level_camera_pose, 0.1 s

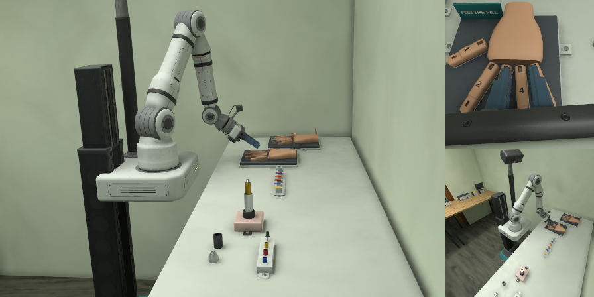R 116 500 2006, 80 60 0, -1 0 -100, 20. Base. Camera 581, -1 25 97, 100 4 0
R529625752580560500499500400020 B500500500

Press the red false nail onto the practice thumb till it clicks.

R529621752580560499499500400020
